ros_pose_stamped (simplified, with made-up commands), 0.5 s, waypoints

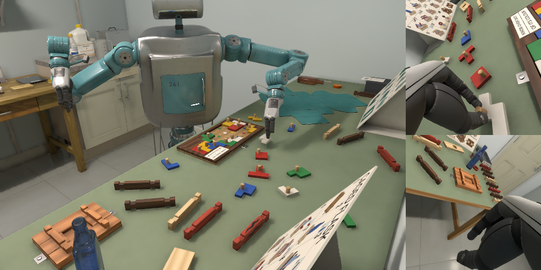R 381 -441 975, 0 0 -100, 100 0 0, 12, tips 15 28 125, 15 65 126, 7 43 74. L 488 278 831, 0 0 -100, -91 42 0, 2, tips 15 -33 125, 16 -56 126, 6 -44 69. Base. Camera 1410 -153 1310, -89 17 -43, 20 98 -3
right_pose: {position: {x: 0.3806, y: -0.4407, z: 0.9754}, orientation: {x: 0.707, y: 0.707, z: 0.001, w: 0.001}}
right_gripper: {position: 0.0118}
right_thumb: {thumb_x: 0.0148, thumb_y: 0.0275, thumb_z: 0.1247}
right_index: {index_x: 0.0153, index_y: 0.0653, index_z: 0.1257}
right_middle: {middle_x: 0.0065, middle_y: 0.0434, middle_z: 0.0741}
left_pose: {position: {x: 0.4878, y: 0.2779, z: 0.8314}, orientation: {x: -0.540, y: 0.842, z: 0.000, w: 0.000}}
left_gripper: {position: 0.0021}
left_thumb: {thumb_x: 0.0150, thumb_y: -0.0331, thumb_z: 0.1245}
left_index: {index_x: 0.0162, index_y: -0.0563, index_z: 0.1259}
left_middle: {middle_x: 0.0064, middle_y: -0.0440, middle_z: 0.0695}
base: {forward: 0.0000, left: 0.0000, turn_left: 0.000}

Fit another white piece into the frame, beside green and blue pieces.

right_pose: {position: {x: 0.3804, y: -0.4408, z: 0.9752}, orientation: {x: 0.707, y: 0.707, z: 0.001, w: 0.001}}
right_gripper: {position: 0.0119}
right_thumb: {thumb_x: 0.0146, thumb_y: 0.0278, thumb_z: 0.1241}
right_index: {index_x: 0.0153, index_y: 0.0657, index_z: 0.1259}
right_middle: {middle_x: 0.0065, middle_y: 0.0433, middle_z: 0.0741}
left_pose: {position: {x: 0.4699, y: 0.2365, z: 0.8614}, orientation: {x: -0.236, y: 0.972, z: 0.001, w: 0.001}}
left_gripper: {position: 0.0000}
left_thumb: {thumb_x: 0.0160, thumb_y: -0.0376, thumb_z: 0.1239}
left_index: {index_x: 0.0167, index_y: -0.0518, index_z: 0.1248}
left_middle: {middle_x: 0.0064, middle_y: -0.0440, middle_z: 0.0692}
base: {forward: -0.0001, left: 0.0001, turn_left: 0.000}
